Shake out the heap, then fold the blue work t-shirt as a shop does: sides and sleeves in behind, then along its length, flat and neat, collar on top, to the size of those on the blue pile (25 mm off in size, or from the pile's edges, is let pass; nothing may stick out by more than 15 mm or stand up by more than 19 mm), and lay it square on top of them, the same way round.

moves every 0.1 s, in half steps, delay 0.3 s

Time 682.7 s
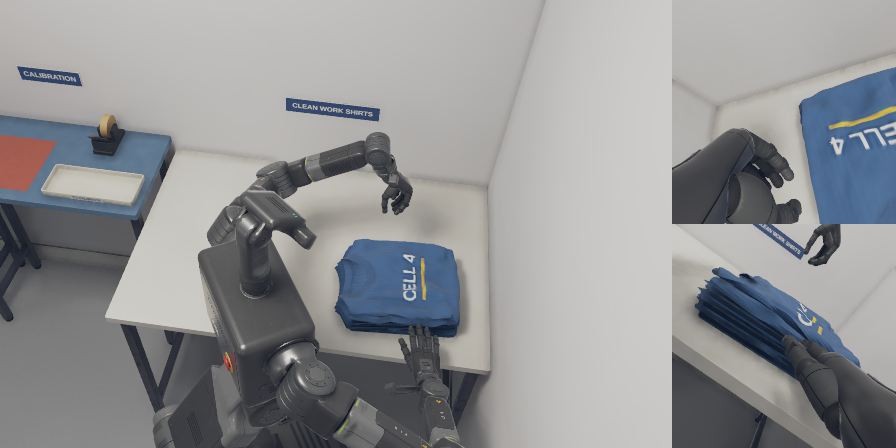C549 R571902474494593536506464593030t555604575i527643597m504653602r483644598l460623585e571825369 L556851572477596482407473476020t515471624i521436626m504436625r488435621l472433609e473830577

R499498511
R499498511
R499498511
R499498511
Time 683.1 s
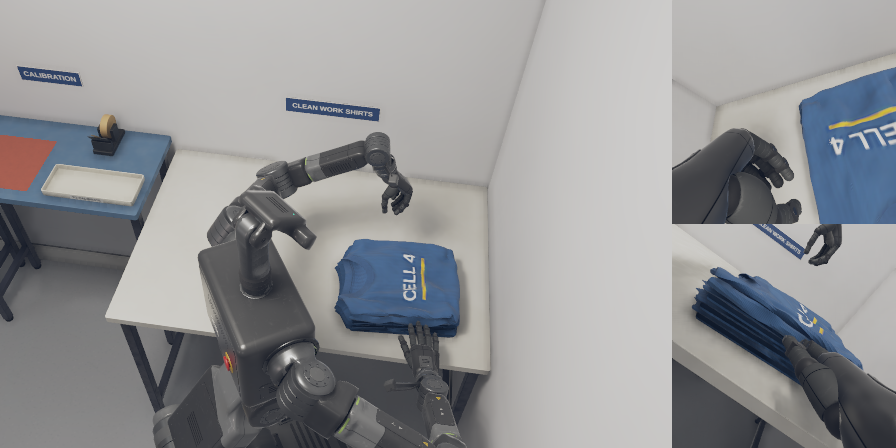C549 R571902477493593536506464593030t555604575i527643597m504653602r483644598l460623585e572825371 L556851572477596482407473476020t515471624i521436626m504436625r488435621l472433609e473830577

R499498511
R499498511m500500499
hold
R498498501
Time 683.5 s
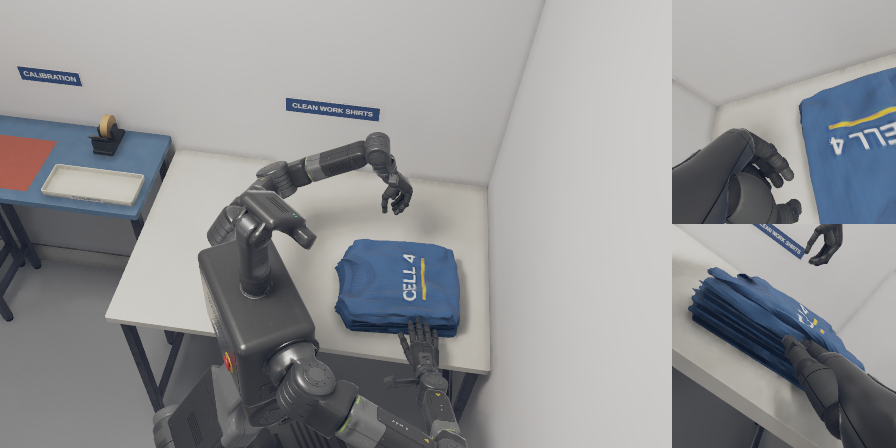C549 R571902479493593537506464593030t555604575i527643597m504653602r483644598l460623585e572825373 L556851572477596482407473476020t515471624i521436626m504436625r488435621l472433609e473830577

R498498488
R498496476
R498496468
R499496467m500500501
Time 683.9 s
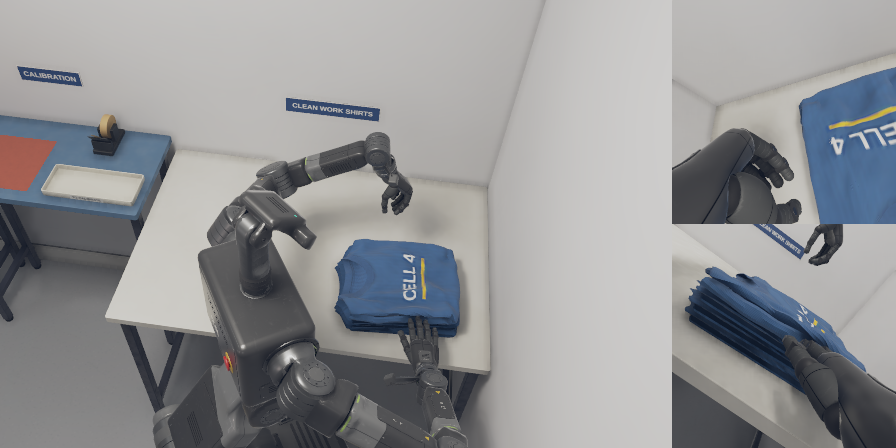C549 R571902481494593537506464593030t555604575i527643597m504653601r483644598l460623585e573825375 L556851572477596482407473476020t515471624i521436626m504436625r488435621l472433609e473830577

R499498467
R495498471
R466498481
R437498492
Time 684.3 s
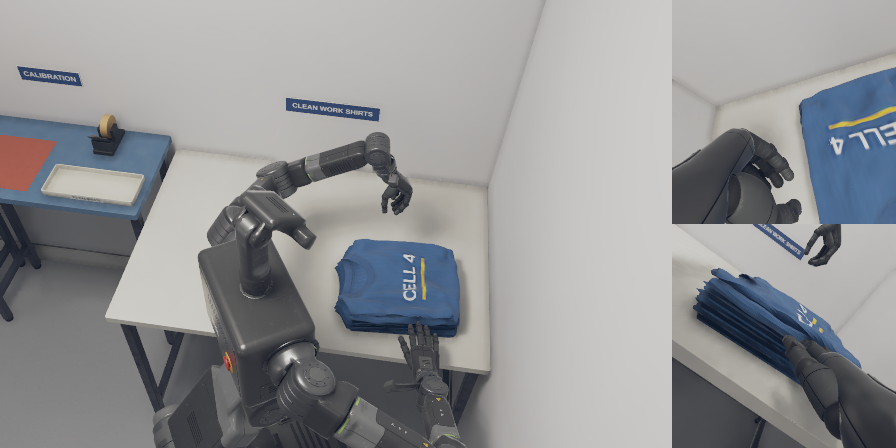C549 R571902476494593537506464593030t555604575i527643597m504654601r483644598l460623585e571825370 L556851572477596482407473476020t515471624i521436626m504436625r488435621l472433609e473830577

R416498498
R413498501
R412500499e499510506
R413498501e500512510
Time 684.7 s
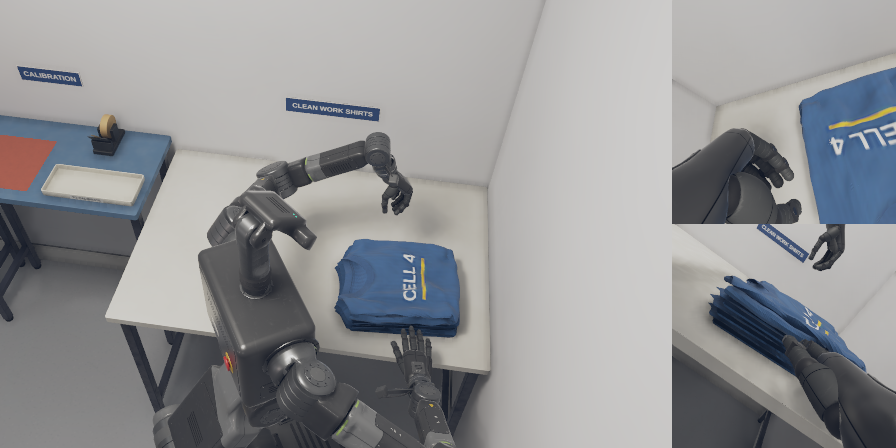C549 R564902472494593537506464593030t555604575i527643597m504653602r483644598l460623585e569825366 L556851572477596482407473476020t515471624i521436626m504436625r488435621l472433609e473830577

R413498501
R419498501
R444500504
R475498507
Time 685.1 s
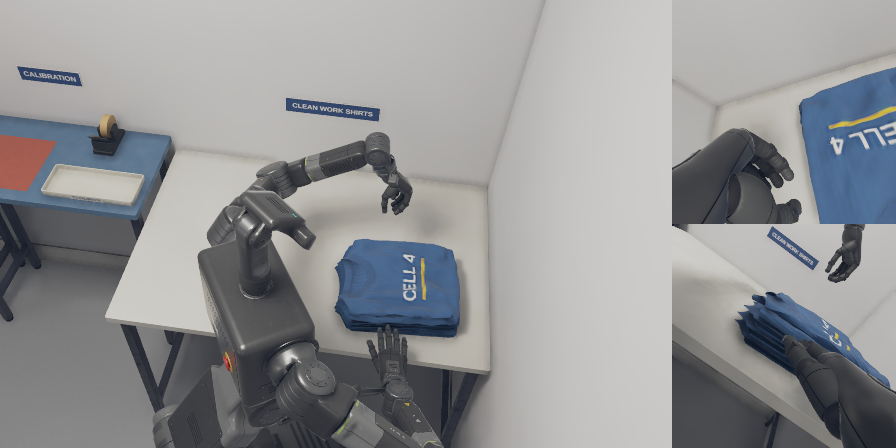C549 R547902473494593537506464593030t555604575i527643597m504653602r483644598l460623585e569827367 L556851572477596482407473476020t515471624i521436626m504436625r488435621l472433609e473830577

R496500511
R500500510
R500498510
R500498510
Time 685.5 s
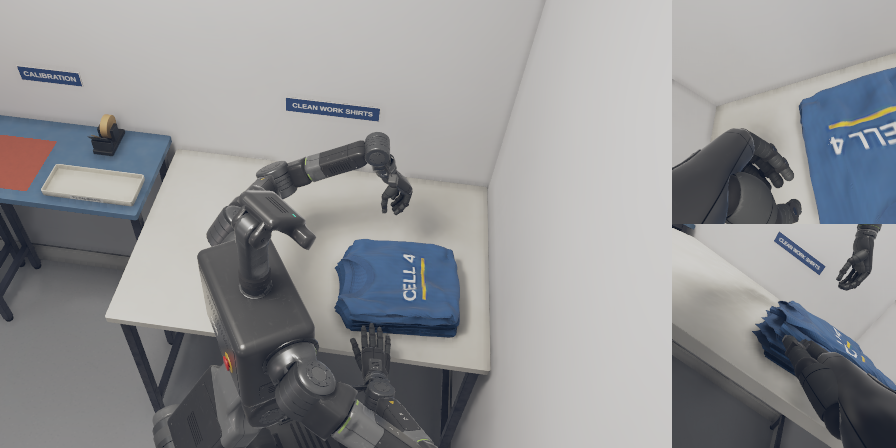C549 R538902474494593537506464593030t555604575i527643597m504653602r483644598l460623585e568831369 L556851572477596482407473476020t515471624i521436626m504436625r488435621l472433609e473830577

R500498510
R500500510
R499498511
R499498511
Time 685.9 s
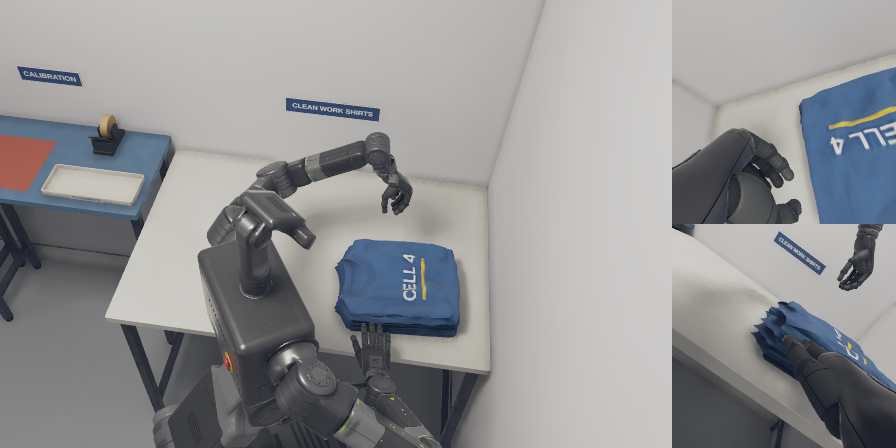C549 R538902476494593537506464593030t555604575i527643597m504653602r483644598l460623585e569831371 L556851572477596482407473476020t515471624i521436626m504436625r488435621l472433609e473830577

R498498510
R499498508
R500498510
R500498510
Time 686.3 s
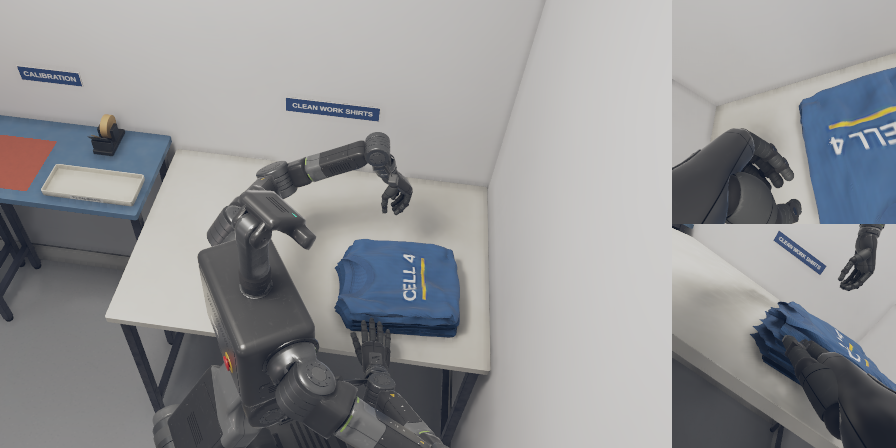C549 R538902478494593536506464593030t555604575i527643597m504653602r483644598l460623585e570831374 L556851572477596482407473476020t515471624i521436626m504436625r488435621l472433609e473830577

hold
hold
R500498490
R498496481
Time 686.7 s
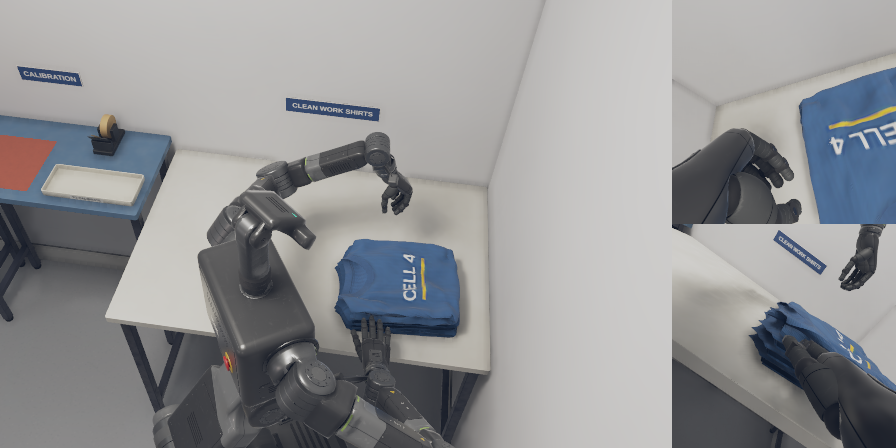C549 R538902480493593537506464593030t555604575i527643597m504653602r483644598l460623585e571832376 L556851572477596482407473476020t515471624i521436626m504436625r488435621l472433609e473830577

R498496476
R497496474
R500498474
R498496476
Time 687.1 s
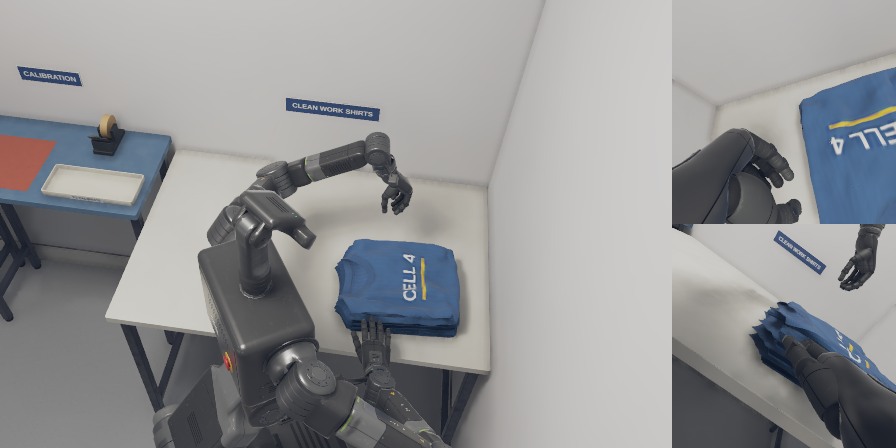C549 R539902479494593537506464593030t555604575i527643597m504653602r483644598l460623585e570832375 L556851572477596482407473476020t515471624i521436626m504436625r488435621l472433609e473830577

R498496476
R497496477
R499498483
hold
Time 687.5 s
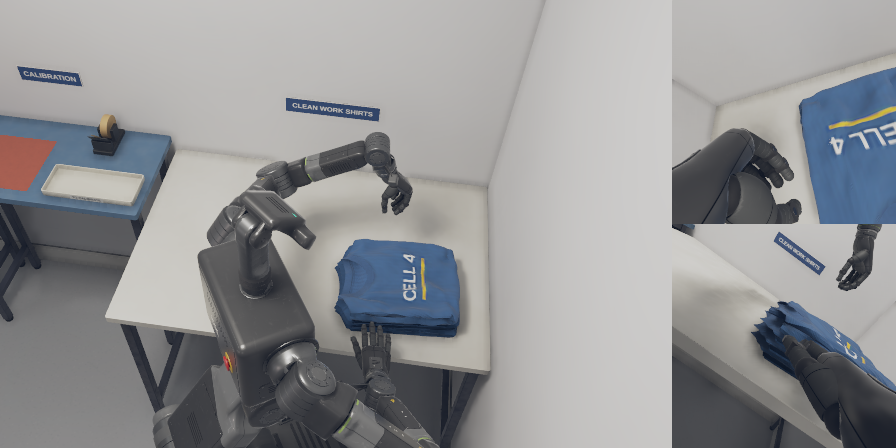C549 R538902474494593537506464593030t555604575i527643597m504653602r483644598l460623585e569831370 L556851572477596482407473476020t515471624i521436626m504436625r488435621l472433609e473830577

hold
hold
hold
R500482503503500500500
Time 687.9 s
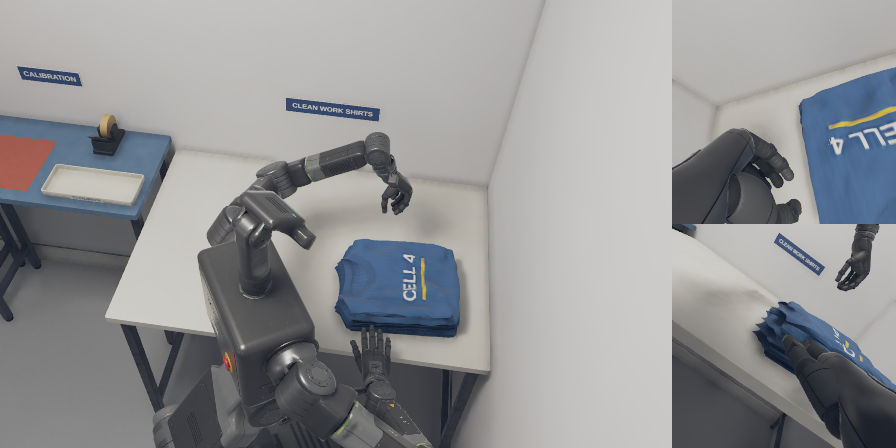C549 R538901471494593537506464593030t555604575i527643597m504653602r483644598l460623585e567830367 L556851572477596482407473476020t515471624i521436626m504436625r488435621l472433609e473830577

R499464506507500499500e505486496
R499452508510500500500
R497456513510500500500
R497470531509500498500
R496486549507500499500
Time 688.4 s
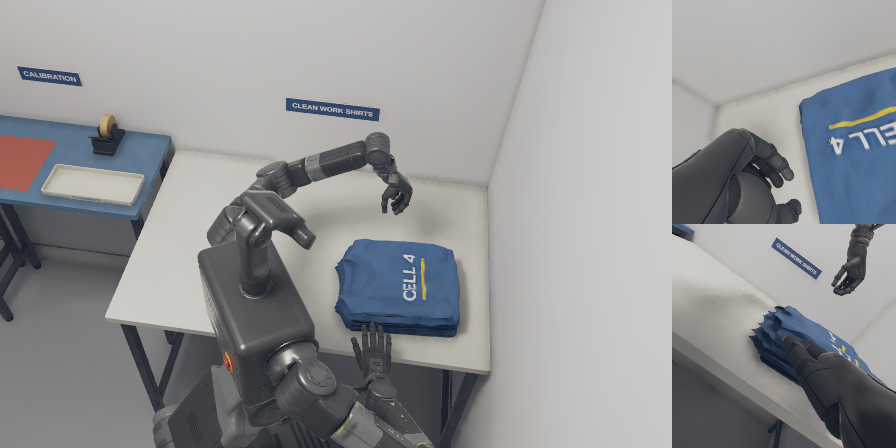C549 R538897472494592539506461592030t555604575i527643597m504653602r483644598l460623585e567829366 L556851572477596482407473476020t515471624i521436626m504436625r488435621l472433609e473830577

R494498562507500499500
R495500563507500499500
R495500563507500499500
R495500558507500499500e506524552
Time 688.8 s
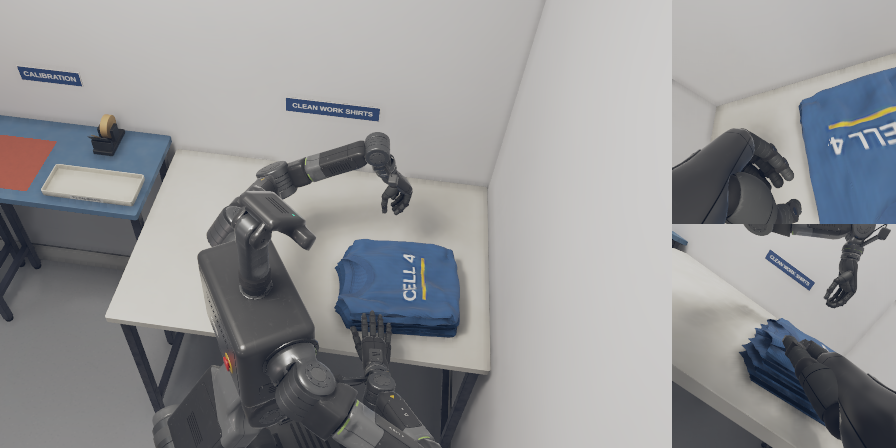C549 R538893479494590544506456590030t555604575i527643597m504653602r483644598l460623585e569829369 L556851572477596482407473476020t515471624i521436626m504436625r488435621l472433609e473830577

R496508539e501520536
R497514515e494518515
R500520500e492518499
R499520496e489518496
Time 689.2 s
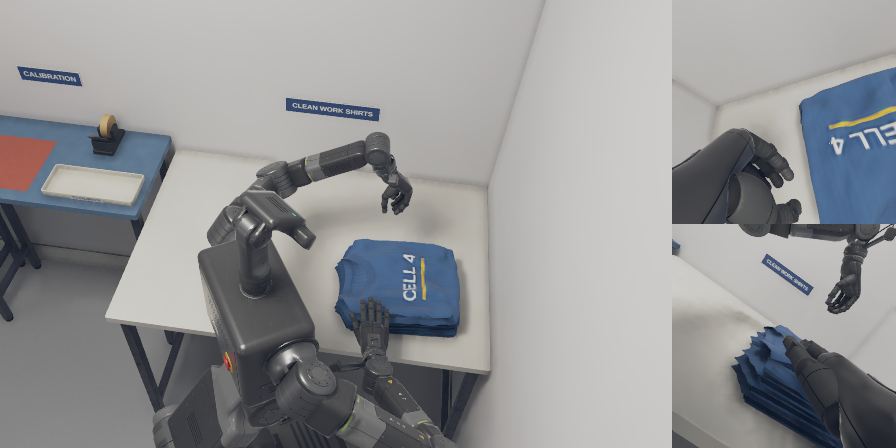C549 R537893490494588547505453588030t555604575i527643597m504653602r483644598l460623585e571835379 L556851572477596482407473476020t515471624i521436626m504436625r488435621l472433609e473830577

R500520497e489516496
R497518497e489514496
R497512497e492512496
R499506496e496506495
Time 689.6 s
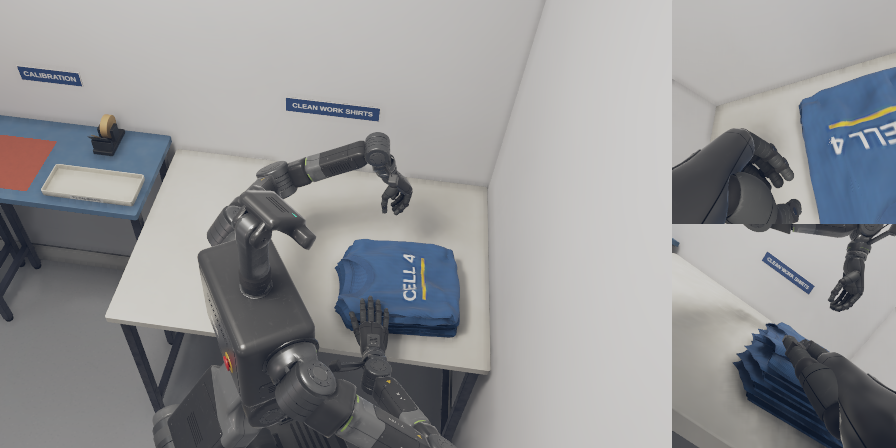C549 R537897492495588548505452588030t555604575i527643597m504653602r483644598l460623585e569838381 L556851572477596482407473476020t515471624i521436626m504436625r488435621l472433609e473831577

R501502494e498502494
R499502493e498502494
R499502493e498502494
R499502493e498502494
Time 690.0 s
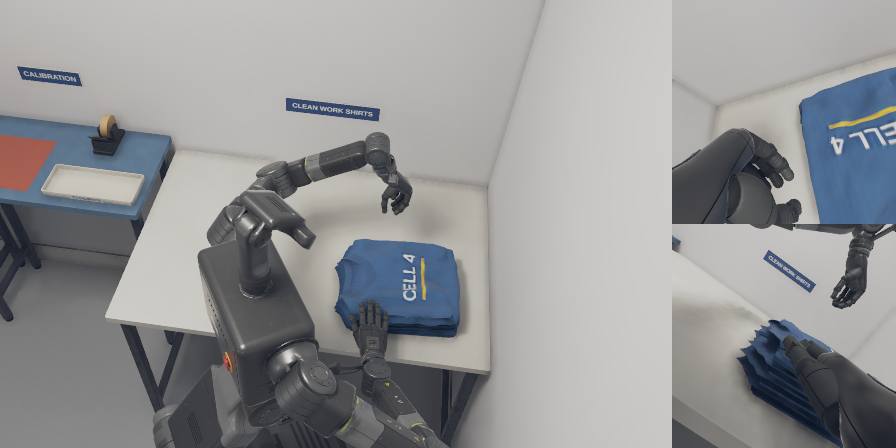C549 R537899492495587548505452588030t555604575i527643597m504653602r483644598l460623585e568840380 L556851572477596482407473476020t515471624i521436626m504436625r488435621l472433609e473830577

R499502493e496502495
R498504494e495504494
R498504494e496504495
R499504496e496504498
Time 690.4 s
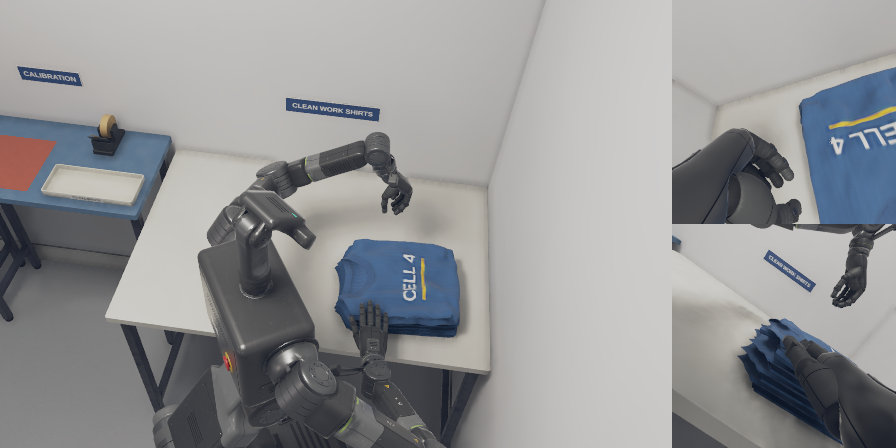C549 R537900491495587548505452588030t555604575i527643597m504653602r483644598l460623585e567841380 L556851572477596482407473476020t515471624i521436626m504436625r488435621l472433609e473830577

R500504497e497504500
R500504500l500500501e497504500
R499504498e498504501
Rr499500500e500502500
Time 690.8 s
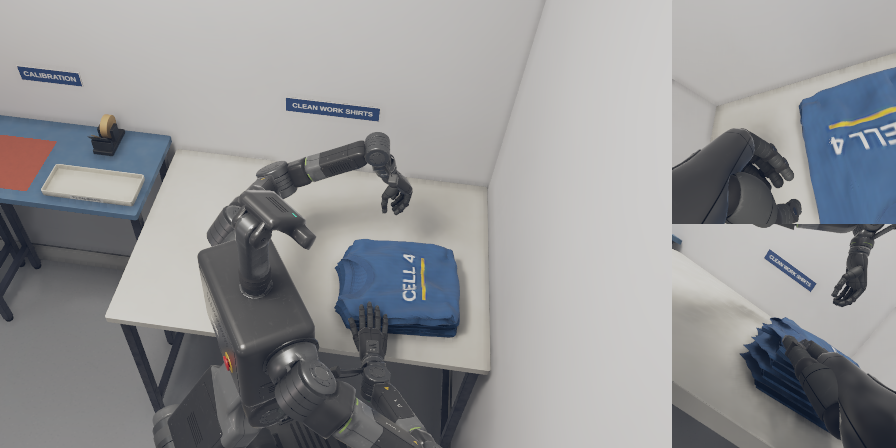C549 R537901491494587548505452588030t555604575i527643597m504653602r483644598l460623585e566841379 L556851572477596482407473476020t515471624i521436626m504436625r488435621l472433609e473830577

hold
hold
R500490500
R499484498
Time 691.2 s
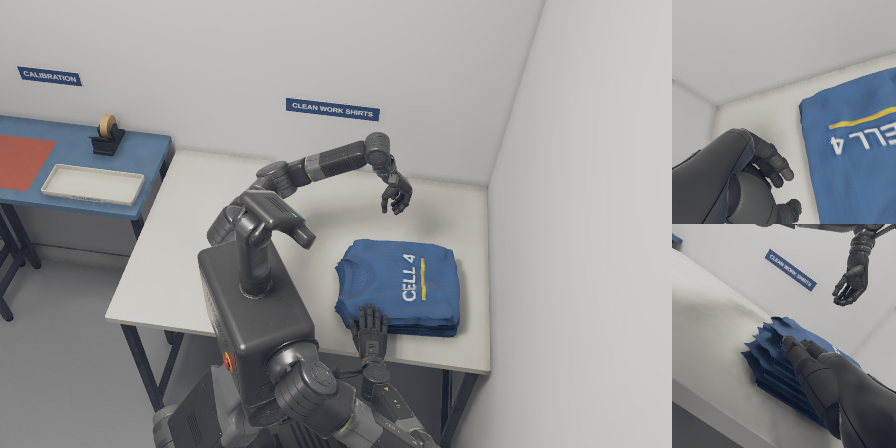C549 R537902491495587548505452588030t555604575i527643597m504653602r482645597l460623585e566842379 L556851572477596482407473476020t515471624i521436626m504436625r488435621l472433609e473830577

R499478498
R500476497
R499476498
R499476498
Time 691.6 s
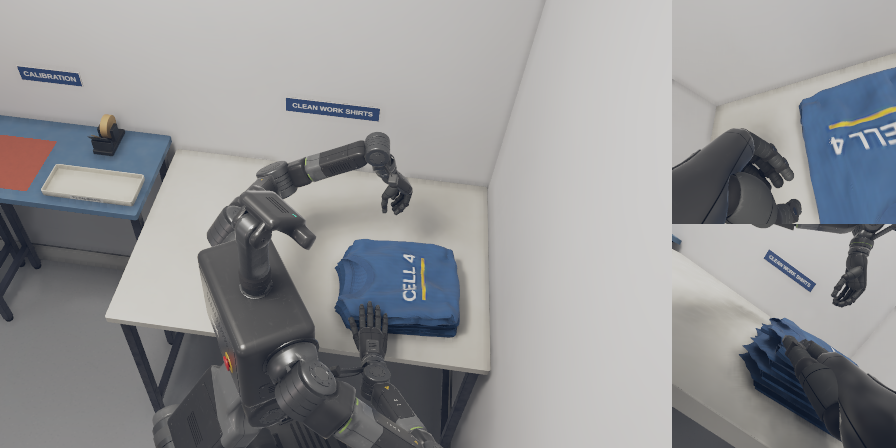C549 R537900491495587548505452588030t555604575i527643597m504653602r482645597l460623585e567841379 L556851572477596482407473476020t515471624i521436626m504436625r488435621l472433609e473830577

R499476498
R500478500
R499484498
hold
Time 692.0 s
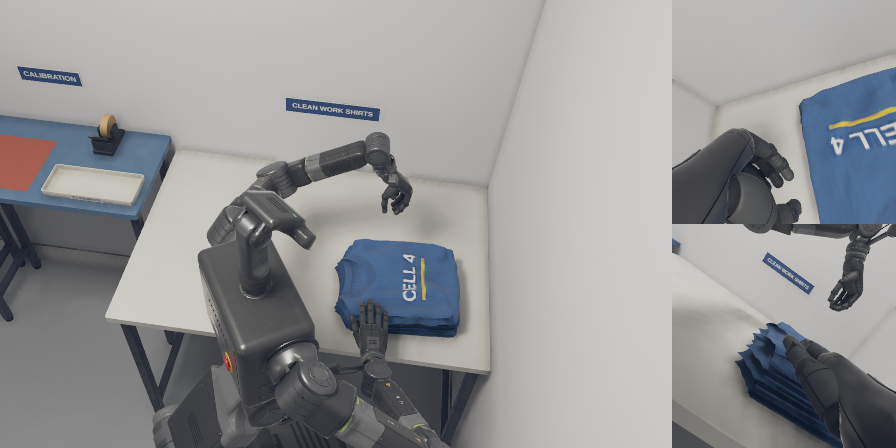C549 R537896491495587548505452588030t555604575i527643597m504653602r482645597l460623585e569838379 L556851572477596482407473476020t515471624i521436626m504436625r488435621l472433609e473830577

hold
hold
R530496512
R563496524e514480514
R586494533503500500500e518474519
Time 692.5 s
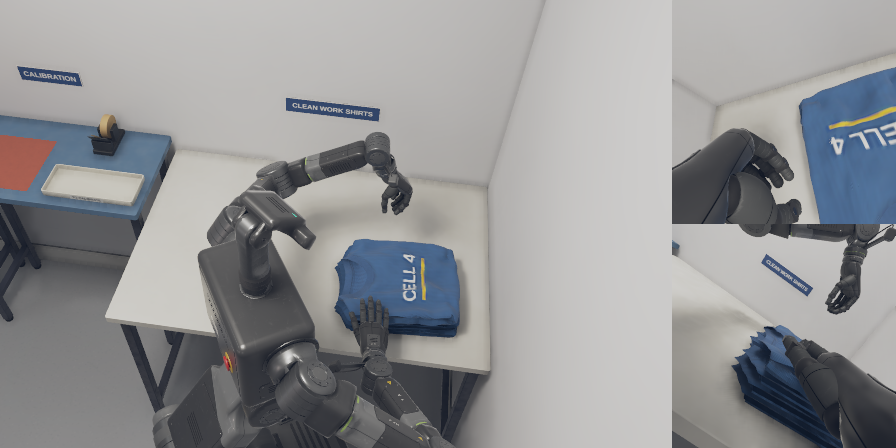C549 R537894491495588548505452588030t555604575i527643597m504653602r482645597l460623585e570836379 L556851572477596482407473476020t515471624i521436626m504436625r488435621l472433609e473830577

R586494533e514480520
R585494532
R585494532
R582494531
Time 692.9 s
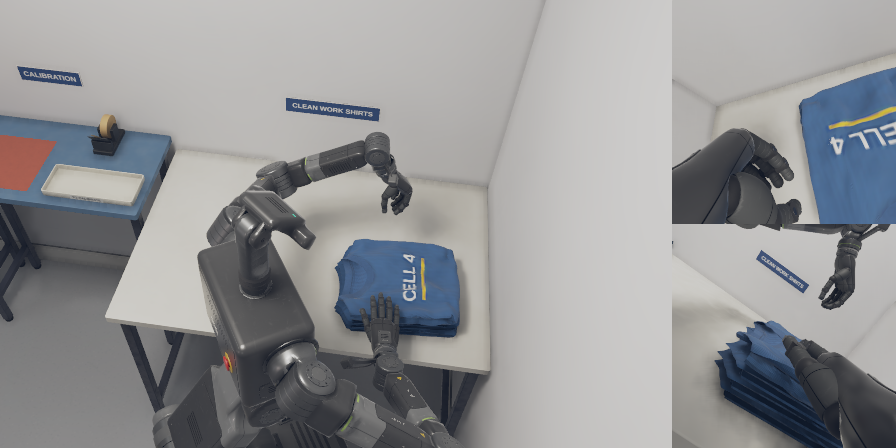C549 R547893494494587548505452587030t555604575i527643597m504653602r482645597l460623586e572833381 L556851572477596482407473476020t515471624i521436626m504436625r488435621l472433609e473830577

R578496530
R552502520
R522510508
R502514499
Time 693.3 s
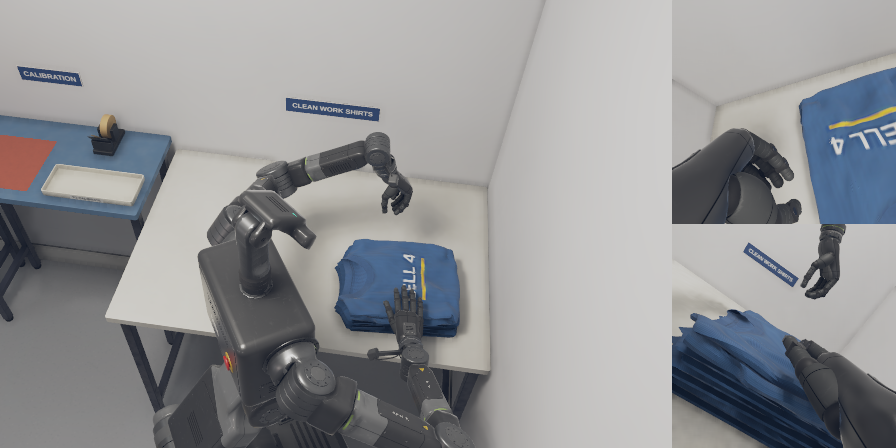C549 R561893500494587549505451587030t555604575i527643597m504653602r482645597l460623586e574831385 L556851572477596482407473476020t515471624i521436626m504436625r488435621l472433609e473830577

R497516497
R497516497
R499516498
R499516498
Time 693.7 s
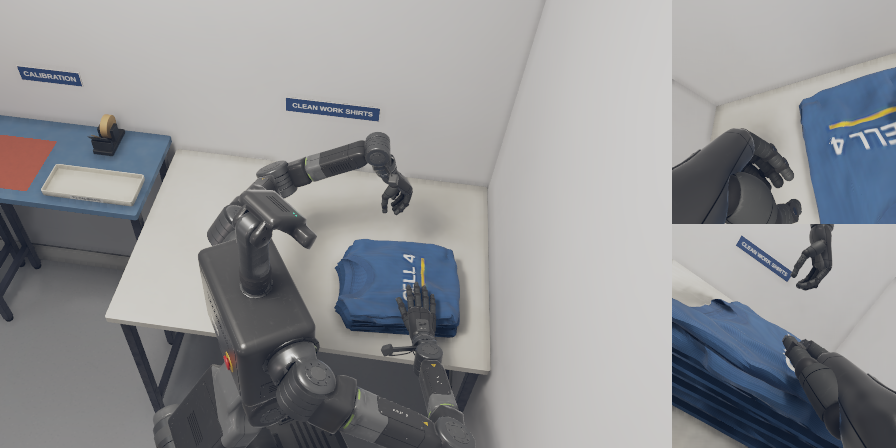C549 R570894504494587549505451587030t555604575i527643597m504653602r482645597l460623586e574832388 L556851572477596482407473476020t515471624i521436626m504436625r488435621l472433609e473830577

R499516498
R499512496
hold
R499502493
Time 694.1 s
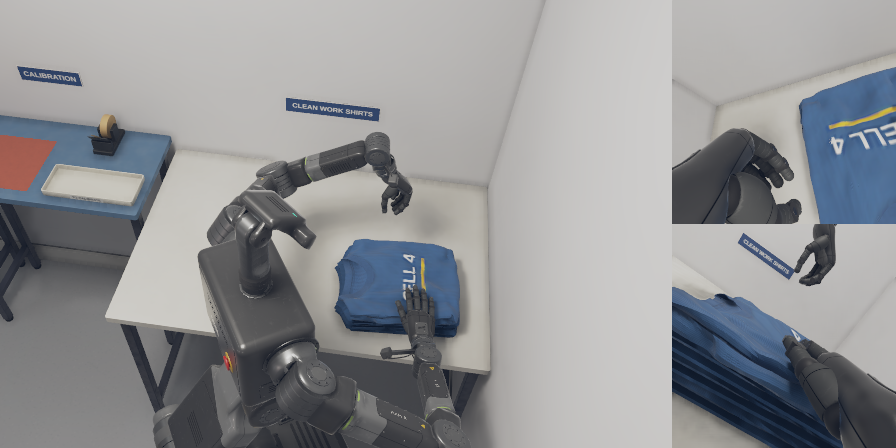C549 R570898503494587549505451587030t555604575i527643597m504653602r482645597l460623586e572836388 L556851572477596482407473476020t515471624i521436626m504436625r488435621l472433609e473830577

R498502494
R498504494
R499504496
R501502494
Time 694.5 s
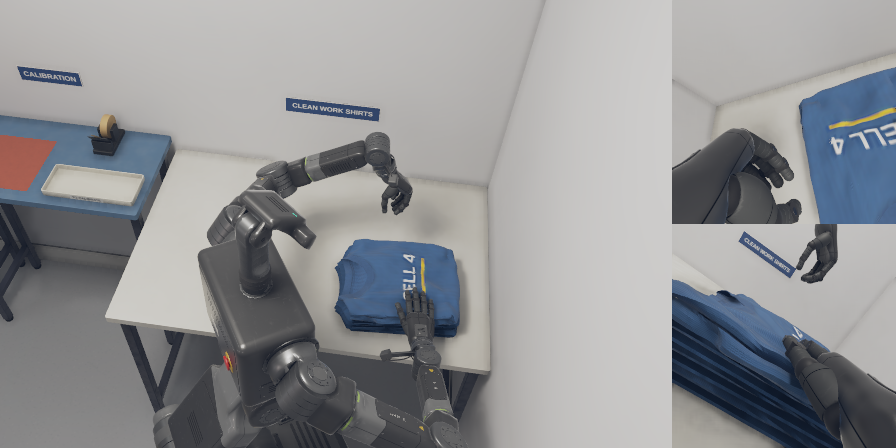C549 R570899503494587549505451587030t555604575i527643597m504653602r482645597l460623586e571837388 L556851572477596482407473476020t515471624i521436626m504436625r488435621l472433609e473830577

R499502493
R499504496
R497506497
R499506498
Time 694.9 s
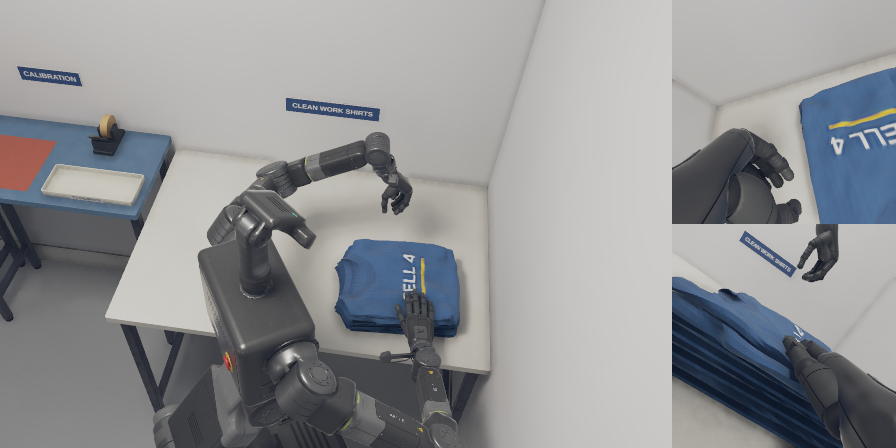C549 R570901502494587549505451587030t555604575i527643597m504653602r482645597l460623586e571838387 L556851572477596482407473476020t515471624i521436626m504436625r488435621l472433609e473830577

R499504498
R499502498
hold
hold
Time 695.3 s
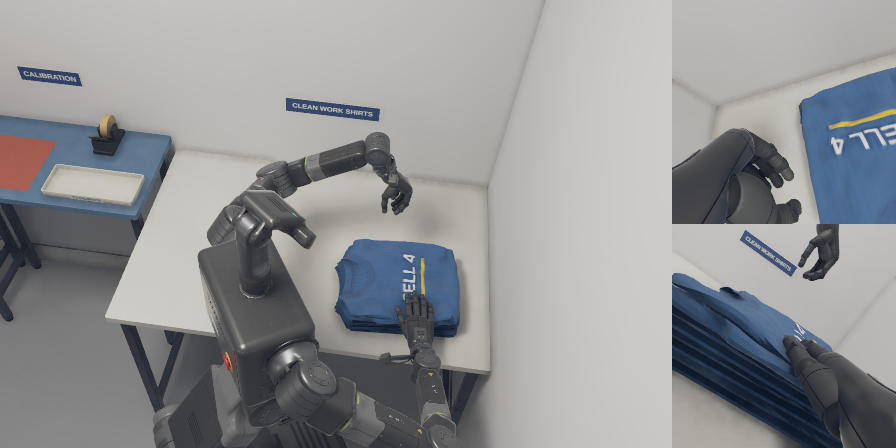C549 R570902502494587549505451587030t555604575i527643597m504653602r482645597l460623585e570839387 L556851572477596482407473476020t515471624i521436626m504436625r488435621l472433609e473830577

Rt500500499
R500492497
R500484497
R499476498
R499474498
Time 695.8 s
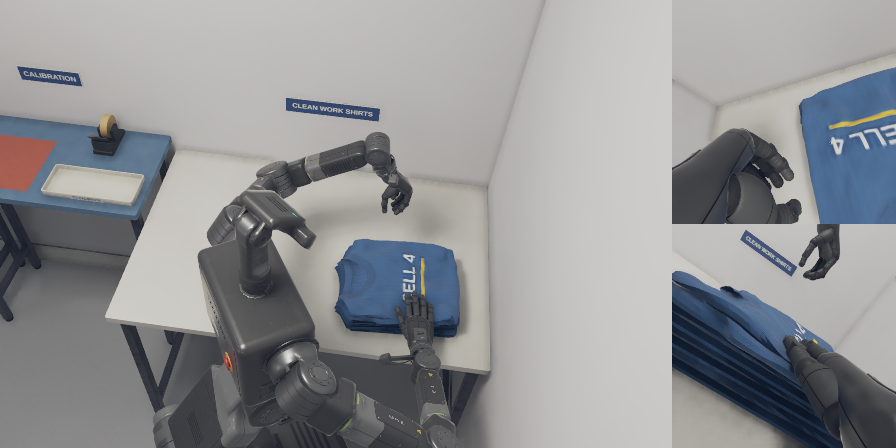C549 R570902502494587549505451587030t555604575i527643597m504653602r482645597l460623585e570840387 L556851572477596482407473476020t515471624i521436626m504436625r488435621l472433609e473830577

R499476498
R500476497
R499476498
R503474495
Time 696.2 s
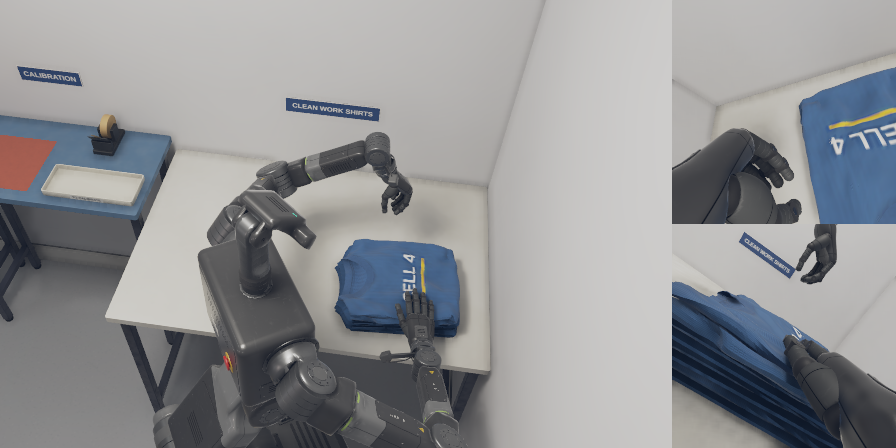C549 R570898502494587549505451587030t555604574i527643597m504653602r482645597l460623586e571837387 L556851572477596482407473476020t515471624i521436626m504436625r488435621l472433609e473830577

R514470479
R527464460
R535460448
R537460447
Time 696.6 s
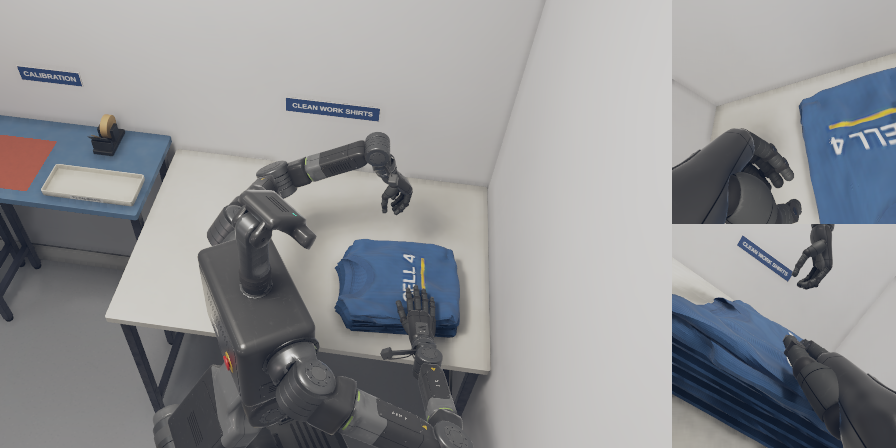C549 R570894501494587549505451587030t555604574i527643597m504653602r482645597l460623586e573833386 L556851572477596482407473476020t515471624i521436626m504436625r488435621l472433609e473830577

R540458447
R537462450
R524474465
hold
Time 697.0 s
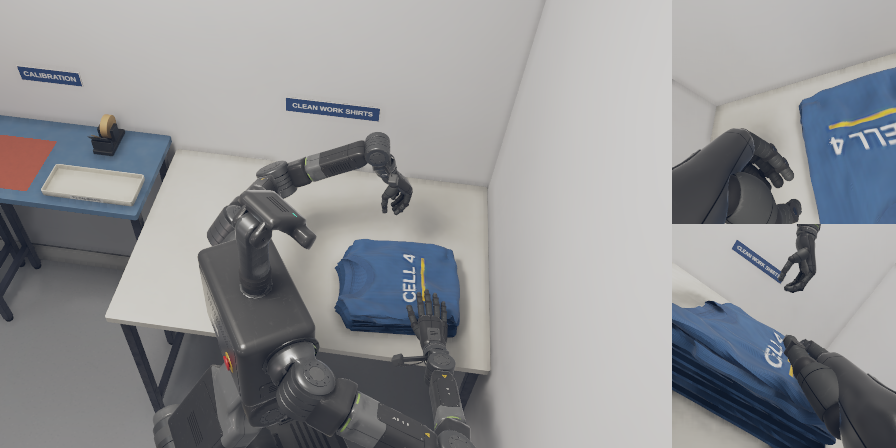C549 R576888494495587549505451587030t555604574i527643597m504653602r482645597l460623586e574826378 L556851572477596482407473476020t515471624i521436626m504436625r488435621l472433609e473830577

hold
hold
hold
R499504480 L496492488494498499500
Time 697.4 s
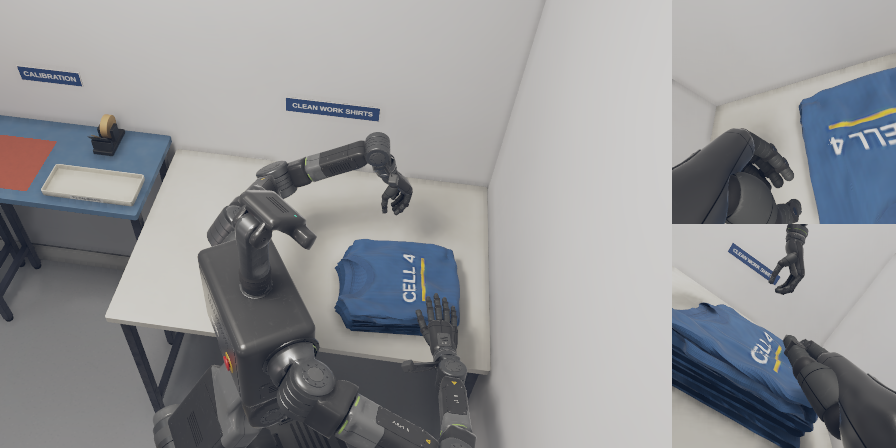C549 R581883487494587549506451587030t555604574i527643597m504653602r482645597l460623586e573821372 L556851572477596482407473476020t515471624i521436626m504436625r488435621l472433609e473830577

R499512460 L492488478490498498500
R499518444 L492484471487496497500
R499518444 L490484469486496496500
R499518444 L492484471485496497500
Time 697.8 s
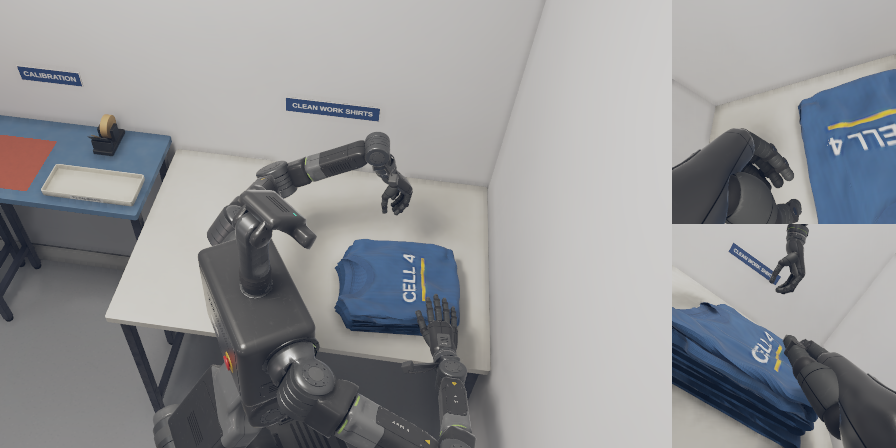C549 R581884485494587549505451587030t555604574i527643597m504653602r482645597l460623586e573821372 L556851571477595480407472476020t515471624i521436626m504436625r488435621l472433609e473830577

R498518447 L491486474485496497500
R498518447 L491486474486496496500
R499516452e472514466 L491486474487498497500
R498510466 L493490482492498499500
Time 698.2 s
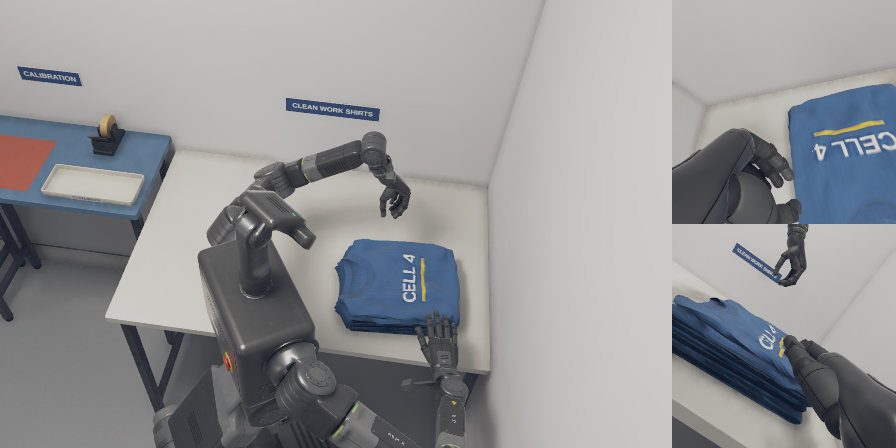C549 R581887475494587549505451587030t555604574i527643597m504653602r482645597l460623586e568824364 L554848565480593471407472476020t515471624i521436626m504436625r488435621l472433609e472831577

hold
L499498498
hold
hold
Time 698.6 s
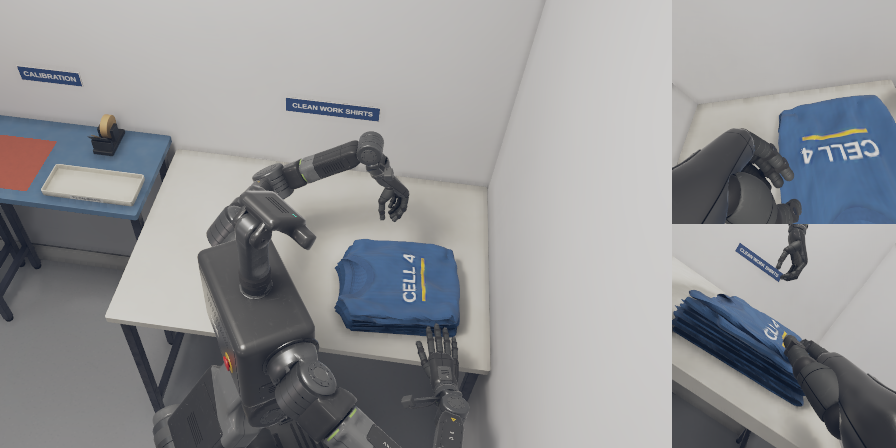C549 R581890467494587549505451587030t555604574i527643597m504653602r482645597l460623586e563826357 L553846561482591464407472476020t515471624i521436626m504436625r488435621l472433609e471833576

R500498500
L498498494
L497498477
L497498458500500497500
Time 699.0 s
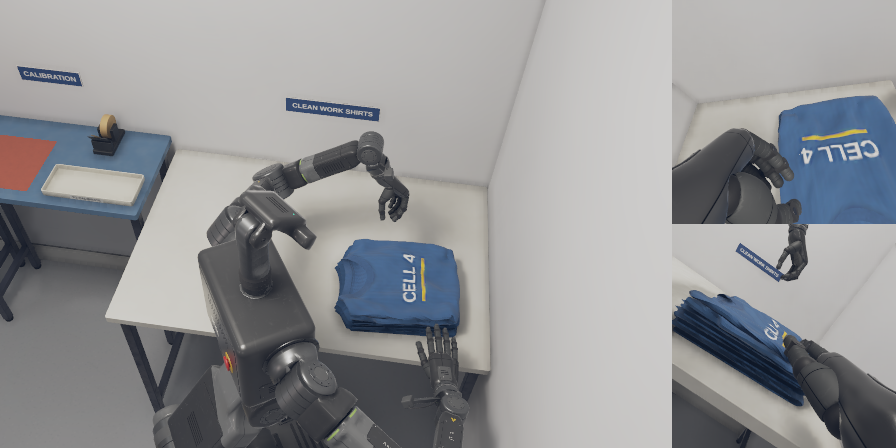C549 R581890467494587549505451587030t555604574i527643597m504653602r482645597l460623586e563826357 L553846561482591463407472476020t515471624i521436626m504436625r488435621l472433609e471833576

L499498444
L499498442
L498498440
L497498446
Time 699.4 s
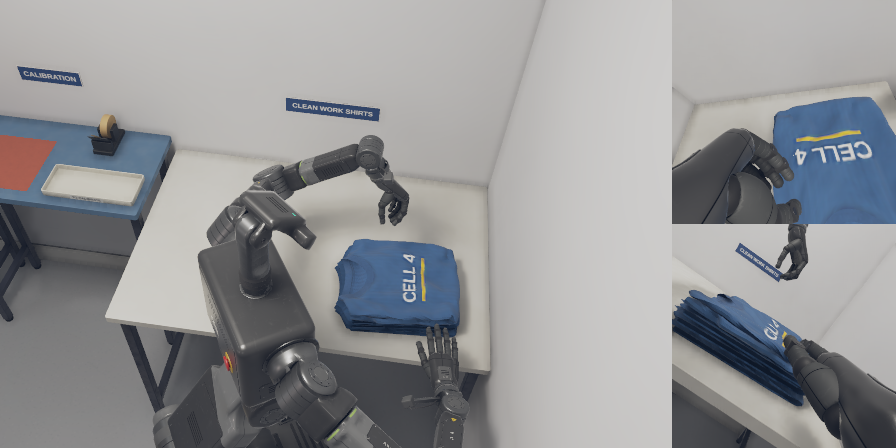C549 R581890467494587549505451587030t555604574i527643597m504653602r482645597l460623586e563826357 L553846556483591463407473476020t515471624i521436626m504436625r488435621l472433609e471833576

L498498463
L497498484
hold
hold
